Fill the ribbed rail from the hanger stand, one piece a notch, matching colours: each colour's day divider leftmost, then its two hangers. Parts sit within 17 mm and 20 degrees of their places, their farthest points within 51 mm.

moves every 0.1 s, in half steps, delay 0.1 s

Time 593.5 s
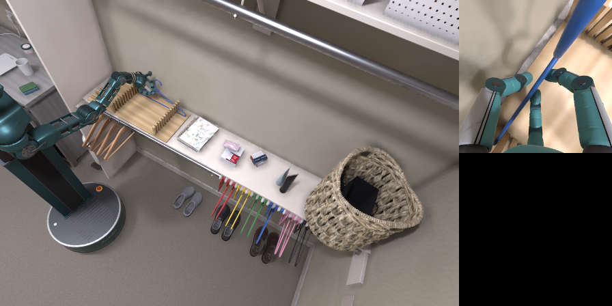C556 R418806560558581510471531410023t500487654i520511653m480512654e346786486

Ri495497500m506497499
Ri494497499m506496498
Ri494496499m506497499
Ri495497499
hold
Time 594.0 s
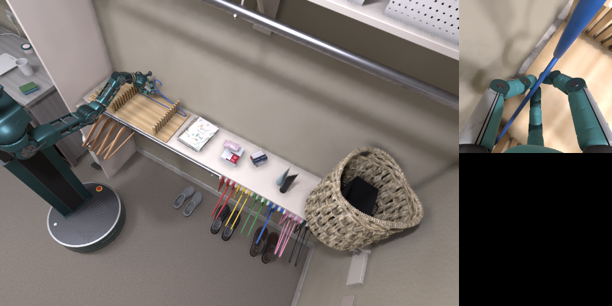C556 R418806560558581510471531410007t500493651i512507653m488507653e346786486

Ri499499499
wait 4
R501500498
hold
hold
hold
R500486500
R500472500
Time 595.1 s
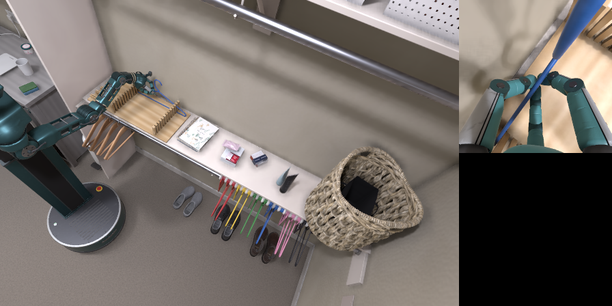C556 R419806560558581510471531410004t500493651i511506652m489506653e346786486

R497458500
R496450502498500499500
R492438504497498497500
R489430504497498497500i499500501
R483424502497500495500
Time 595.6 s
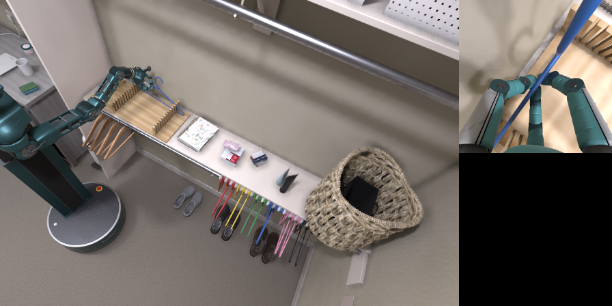C556 R418795560559580509472531409004t500493651i511506652m489506653e347780487

R481422498497502495500
R475418493494502495500i499499499
R470416486494502495500
R467416481492502494500i500500499
R465416477492502494500i501501499
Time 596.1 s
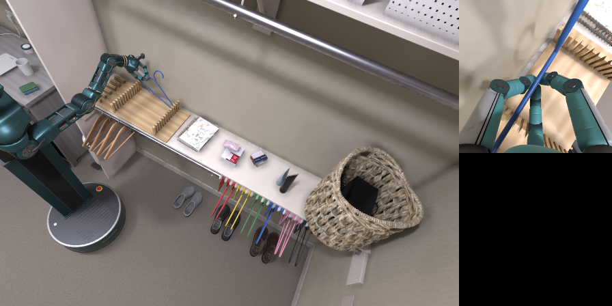C556 R413775559562578505473528408004t500493651i510506653m489506653e344769491

R466412472494502495500i502501499
R465414467495502493500t500501500
R468416464495502493500
R469422465494502495500i499500501
R477436471495502496500i497498501
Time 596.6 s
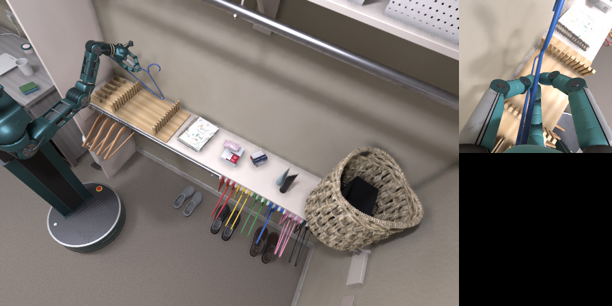C556 R404753552567574501473525407005t500494652i512507652m489506653e340761493

R482458481497500497500i496498500
R492480491i496497500
R497494497498502499500t500499499
Ri497499499
R500500500i499500498
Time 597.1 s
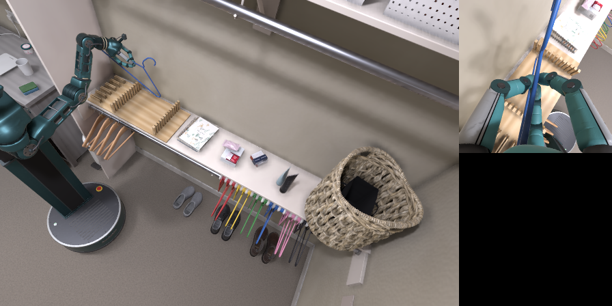C556 R400743547568573498473523407003t500493652i509505653m489506653e338756494

Ri501501499
Rt500501500i502501500
hold
Rt500502501i502501501
R504500488498500499500t500503501
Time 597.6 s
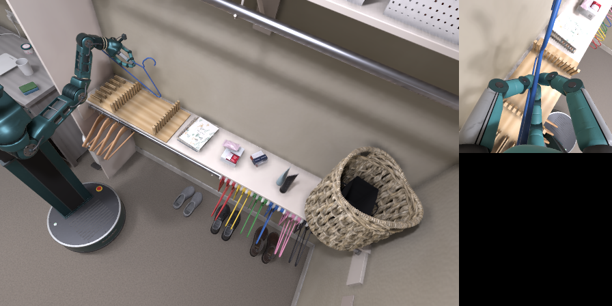C556 R400743547569573498472523407004t500493651i510506652m489506653e338756494

R513500472497500497500t500503500i502501500
R521500445495502493500
R527502422493504489500
R534506404492506488500t500499499i499499499
R533510395490504490500t500497499i498499499
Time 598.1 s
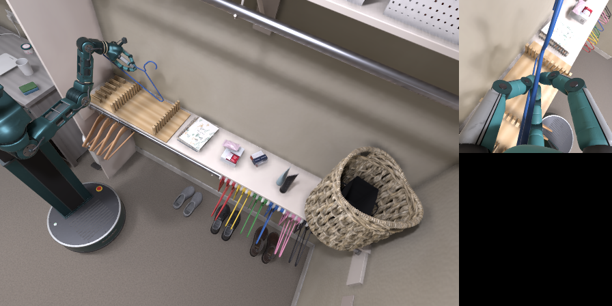C556 R404743537572569495472522406004t500495652i512507653m489506653e342763492

R532514393490504490500t500496499i496498499
R531518391490504487500t500496499i498499500
R530522393490504487500t500498499i500500501
R527528393492502488500t500501500
R526532395493502489500t500507499
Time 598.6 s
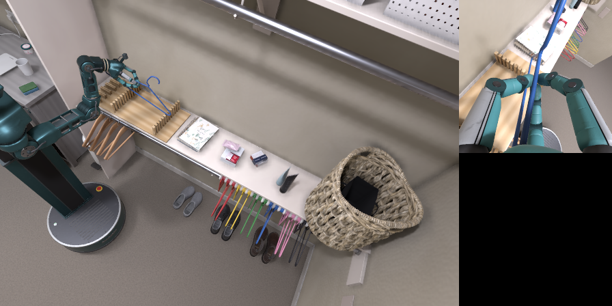C556 R413747510579560488472518406006t500490651i510506652m489506653e351779485

R527538396494500488500
R527544399494500488500t500507499i500500499
R525550402494498488500t500507499
R524558406496496489500t500505499i499499498
R521564409498494490500t500501500i498499498
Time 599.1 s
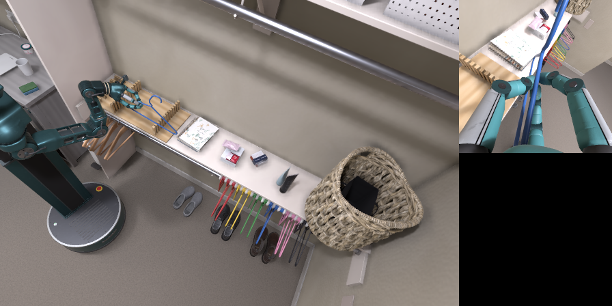C556 R420757484585550486475516405003t500496651i512507653m489506653e360797469

R522572412496492492500t500496501i496498498
R520576418498488493500t500493501i495497498
R513582423499486494500
R508584427501484496500t500500499i501500501
R501588429503484497500t500504498
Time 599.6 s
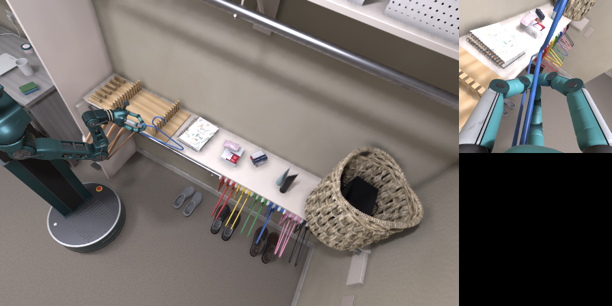C556 R425776462590544493485516402004t500491652i508505651m489506653e361819444

R495590429503482497500t500507497
R485590432504482498500t500507497i502501501
R478588431506480499500t500506498i502501501
R470586435506482499500t500503499i502501501
R465586436506482499500t500500501i500500501
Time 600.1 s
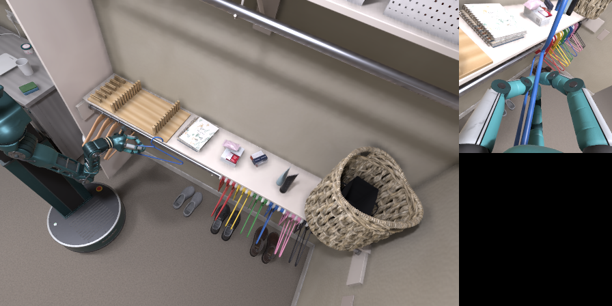C556 R423799444591541509501519402003t500496650i511507653m489506653e343838419

R460582442507484501500t500497502i499499500
R459576446508486499500t500496501i497498499
R463560457508488499500t500495501
R471540469507492498500t500495500i499499499
R484520485504496498500
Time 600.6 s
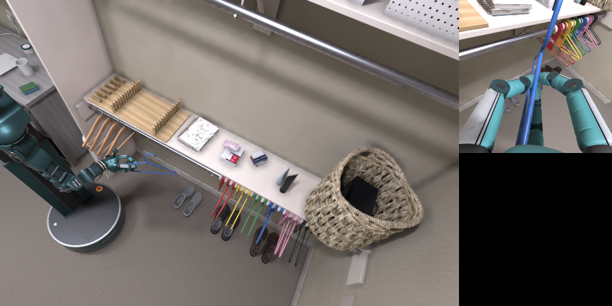C556 R413819430589539524514526404005t500492652i510506653m489506653e319847411

R494508495t500500499
Rt500504499
Rt500507499
Rt500507499i501500500
Rt500507499 B501500500
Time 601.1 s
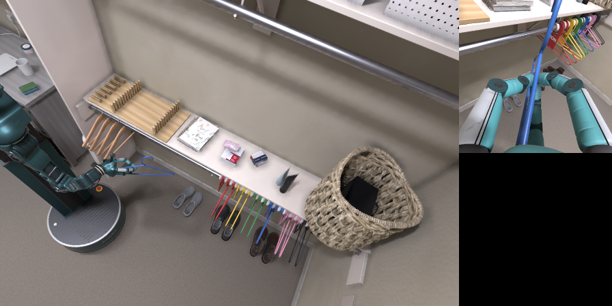C556 R411821428589538526516527405005t500492652i510506653m489506653e316848412

B505500500
Rt500503499 B510500500
Rt500500499i498499499 B514500501
Rt500497498i496498498 B519500501
B523500501
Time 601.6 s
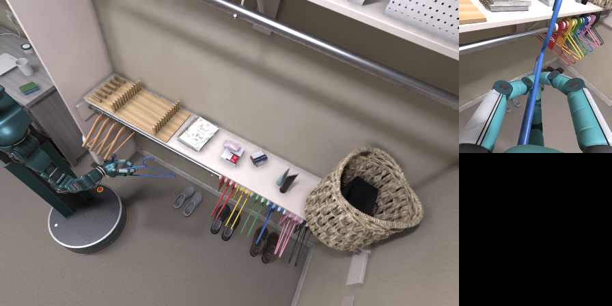C556 R414821426589538526516527405004t500496652i512507653m489506653e318847409

Rt500498500i499499500 B528500501
B532500502
Rt500500502 B537500502
Rt500502501i501500500 B540500503
Rt500503500 B544500503
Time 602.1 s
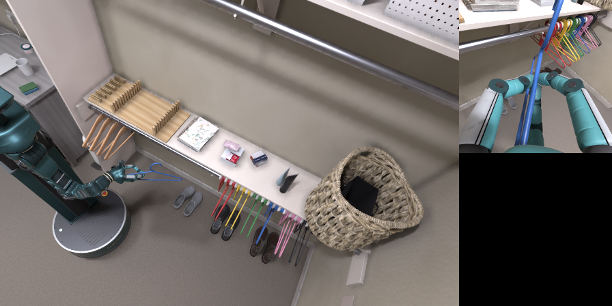C556 R425821417589538526517527405005t500492652i510506652m489506653e330847400

Rt500504499 B548500503
B553500502
Rt500501498 B556500503
Rt500499498 B559500503
Rt500497498 B561500503
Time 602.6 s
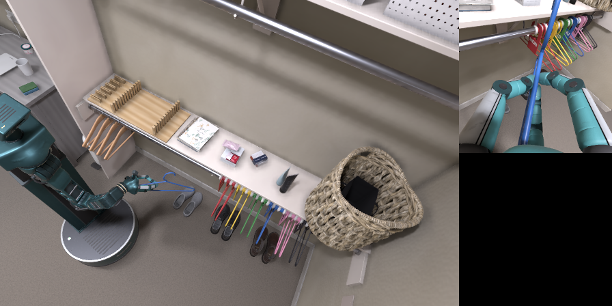C556 R446821403588538527517527405004t500495652i511506652m489506653e351847385

Rt500497499 B564500503
B567500504
Rt500499501 B570500504
Rt500505500 B572500504
Rt500507499 B574500504
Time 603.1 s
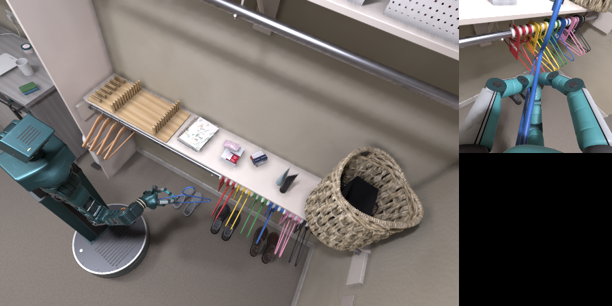C556 R473821384588538528518527406006t500491650i511506652m489506653e378847365

Rt500507499 B575501504
Rt500506499i499499500 B576501504
Rt500503500i498499500 B578500503
Rt500500501i497498499 B579500502
Rt500497500i495497498 B579500503
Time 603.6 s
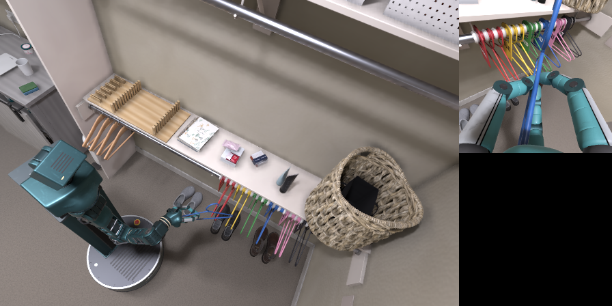C556 R501821365588538530520527406003t500496651i512507653m489506653e410847343

Rt500495500i495497498 B580500504
B579500504
Rt500500499i501501500 B580501505
Rt500503498 B579501504
Rt500505498i503502500 B578500503
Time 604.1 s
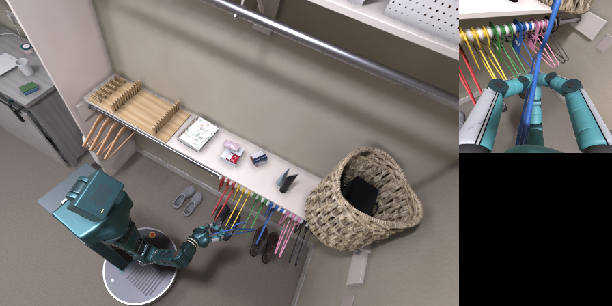C556 R538821341587538531521527406004t500491652i508505652m489506653e443847320

Rt500506498i503502500 B576500502
Rt500505499i503502501 B576500503
Rt500503500 B575500504
Rt500500501i500500501 B572500504
Rt500498501i498499501 B570500504
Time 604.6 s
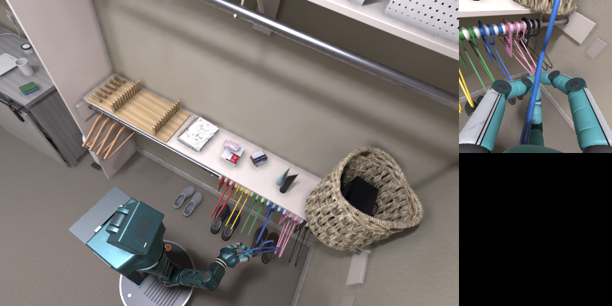C556 R570821319587538532522527406004t500497651i513507653m489506653e476847297

Rt500498500i496497500 B568500504
Rt500497500i494497499 B565500503
Rt500496499i497498498 B562500504
Rt500496499 B559500503
Ri501500499 B556500503
